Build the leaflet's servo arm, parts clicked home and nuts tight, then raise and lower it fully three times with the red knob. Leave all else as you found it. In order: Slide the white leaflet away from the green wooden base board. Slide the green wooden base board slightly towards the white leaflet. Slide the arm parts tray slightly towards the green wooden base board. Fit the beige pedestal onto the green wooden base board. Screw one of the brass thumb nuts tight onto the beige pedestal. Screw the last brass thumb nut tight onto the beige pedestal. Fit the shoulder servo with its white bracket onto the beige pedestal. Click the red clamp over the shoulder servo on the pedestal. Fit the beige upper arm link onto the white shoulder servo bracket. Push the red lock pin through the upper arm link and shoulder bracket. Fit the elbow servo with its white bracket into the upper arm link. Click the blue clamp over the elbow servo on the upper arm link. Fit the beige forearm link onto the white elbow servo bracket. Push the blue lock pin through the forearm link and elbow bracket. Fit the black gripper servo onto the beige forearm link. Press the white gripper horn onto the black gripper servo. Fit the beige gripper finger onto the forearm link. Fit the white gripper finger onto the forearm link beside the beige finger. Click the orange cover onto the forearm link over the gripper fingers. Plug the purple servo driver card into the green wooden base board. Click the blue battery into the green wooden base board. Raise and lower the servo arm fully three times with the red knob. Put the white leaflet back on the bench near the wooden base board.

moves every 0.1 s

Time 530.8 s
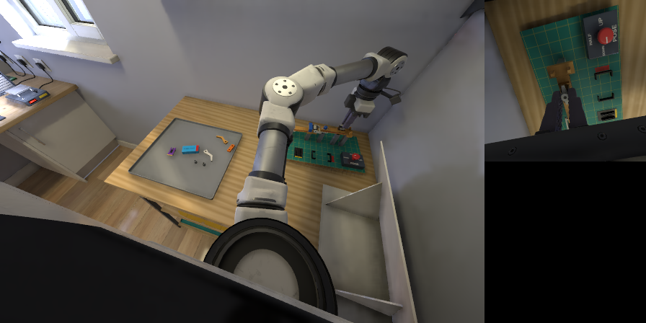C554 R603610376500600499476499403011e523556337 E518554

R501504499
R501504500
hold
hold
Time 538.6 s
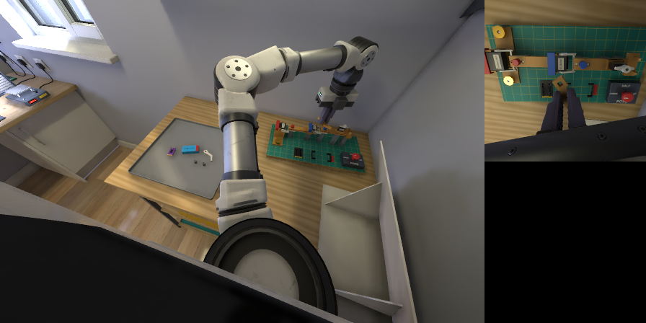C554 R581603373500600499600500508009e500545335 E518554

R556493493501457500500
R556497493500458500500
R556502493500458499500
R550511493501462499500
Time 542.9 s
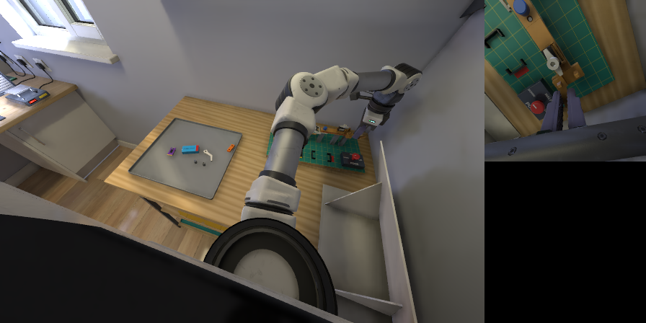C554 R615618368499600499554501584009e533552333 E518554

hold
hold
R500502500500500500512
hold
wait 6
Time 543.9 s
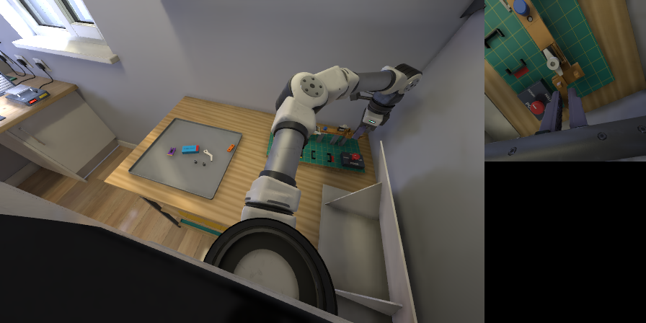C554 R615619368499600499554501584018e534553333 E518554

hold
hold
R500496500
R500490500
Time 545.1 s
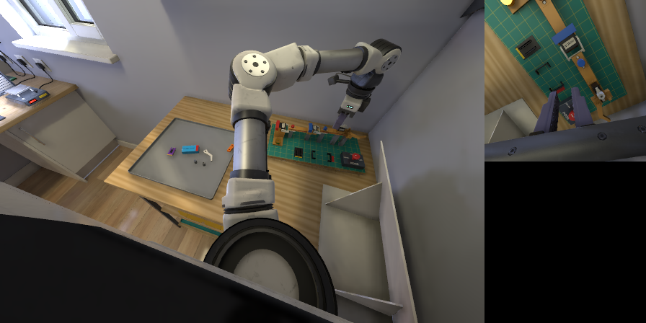C554 R586604367500600500555500584021e505543334 E518554

R436513498e437514498
R436514498499501500500
R436514498500501500500
R436513497500501500500
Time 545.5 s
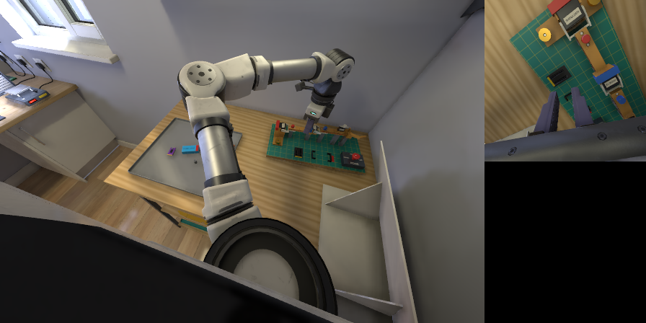C554 R560609366500600500556499583021e480546332 E518554

R437514497499501500500
R437514498499501500500
R437514498
R436513498500501501500e453510472
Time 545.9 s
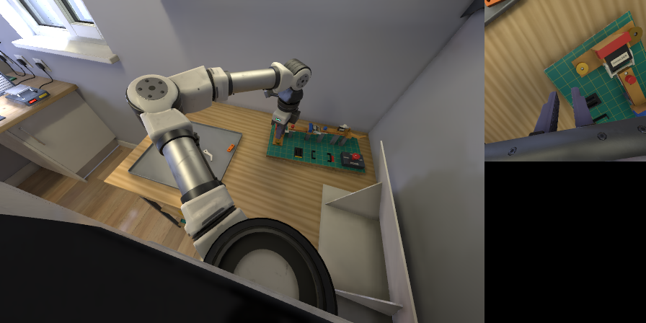C554 R534614365501600500557499582021e459548322 E518554

R436513497e456511470
R437513498499501500500e459509467
R436513498499501500500e462508465
R436513497
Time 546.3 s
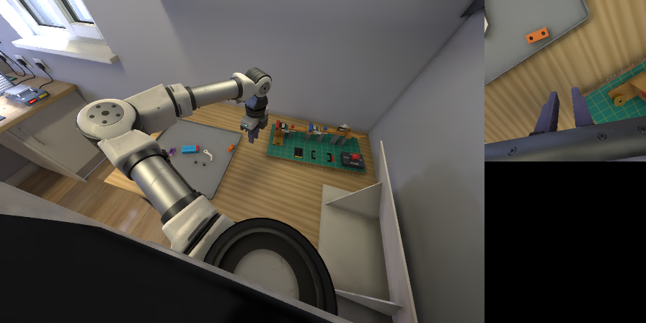C554 R508620364501600499559500581021e441553309 E518554

R437513497500501501500
R437513498500502501500
R438515498
R439517497500501500500
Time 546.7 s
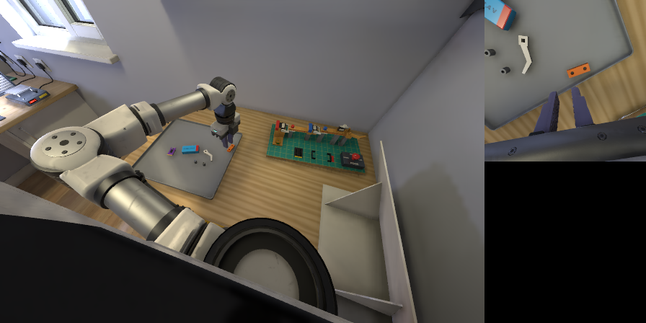C554 R483626363501600499560500580021e430556294 E518554

R444519497
R453520498
R465520499
R478517499
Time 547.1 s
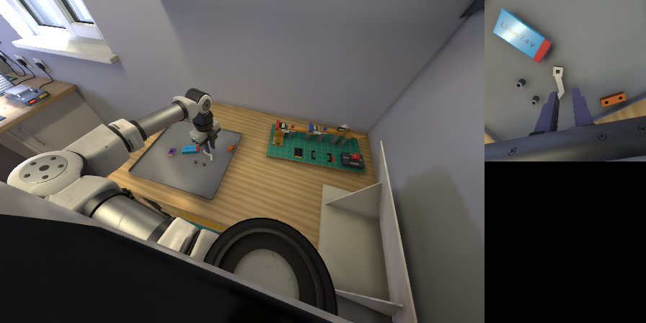C554 R466633362501600500560500580021e424561285 E518554

R488512499500501500500
R495506500
hold
hold
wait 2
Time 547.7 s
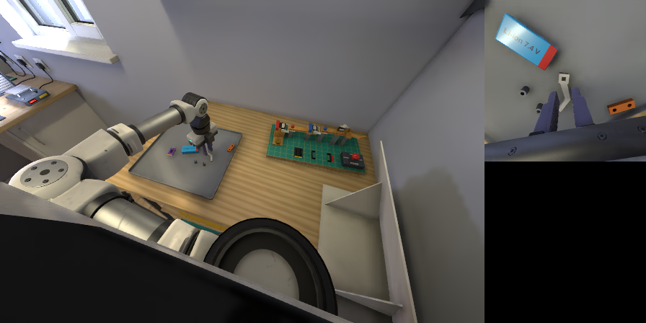C554 R464636362501600500561500579021e423562283 E518554

R501505500
R501509500
R501512500
R500511501
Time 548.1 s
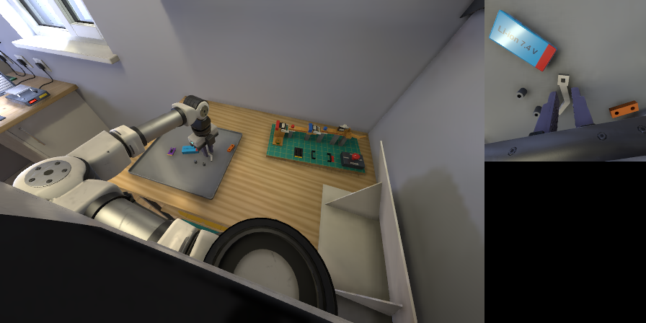C554 R464639362501600500561500579021e423564284 E518554

R500507500
R500503500
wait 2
R500500500500500500479
hold
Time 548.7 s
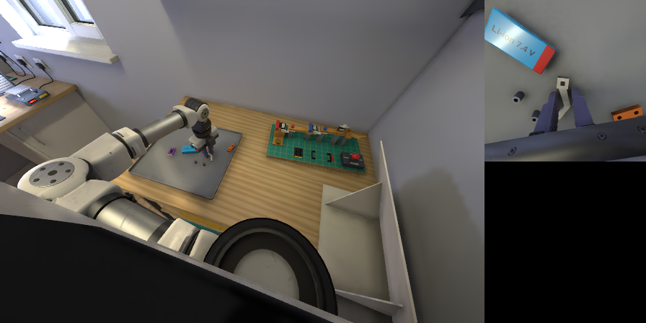C554 R464641362501600500561500579021e423565284 E518554

hold
hold
hold
hold
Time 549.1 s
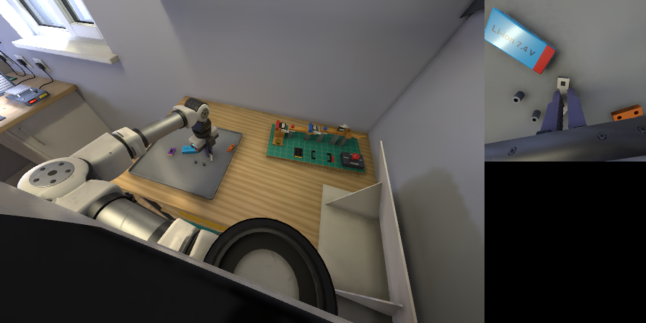C554 R464641362501600500561500579009e423565284 E518554

R500497500
R501491500500499500500
R508484501500498500500
R519479502500497500500
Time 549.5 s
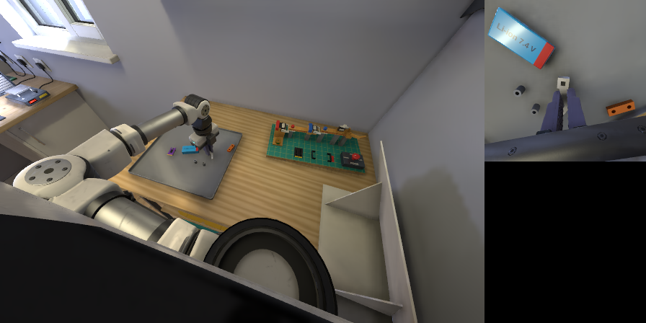C554 R466636362501600500559499580009e423563284 E518554

R535476504500496500500e509489516
R549475505500493500500e514489525
R558477506500492500500
R562480506500491500500
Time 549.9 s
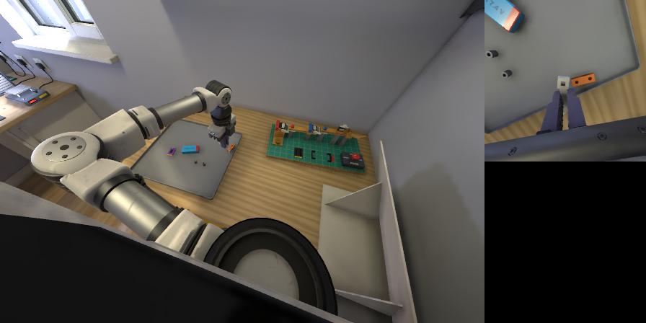C554 R486627365501600500552500586009e429558293 E518554

R563483506500491500500
R564484506500491500500
R564484506500491500500
R564485506500491500500
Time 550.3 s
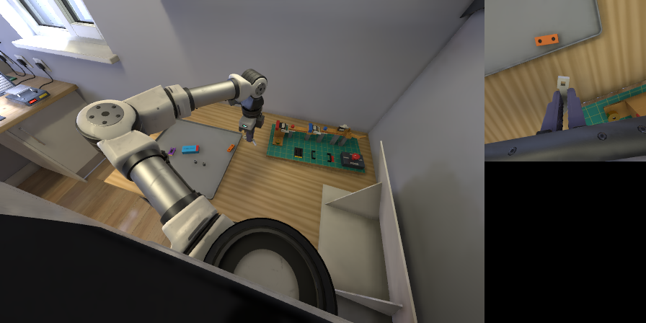C554 R512620367500600499540500592009e441553308 E518554

R563485506500491499500
R564485506500491499500
R563484506500491500500
R564485506500492500500e548495529
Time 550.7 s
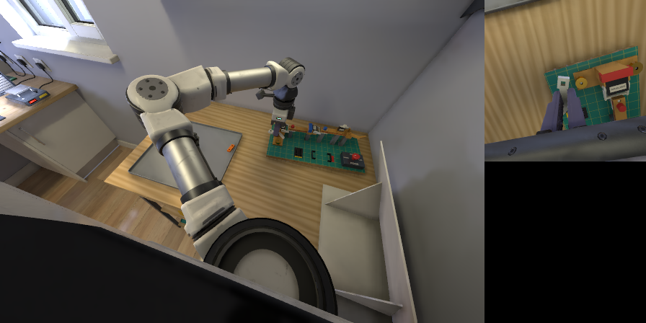C554 R537614369500600499528501596009e458548322 E518554

R563485506501492500500
R563485506501491499500
R563484506500491499500
R563485505500491499500
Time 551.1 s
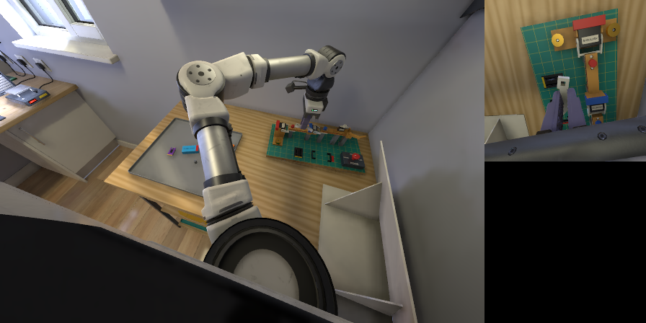C554 R563608372500600499516501599009e480546331 E518554

R564485506500491500500
R564485506501491500500
R563486506501491500500
R563489505501491500500
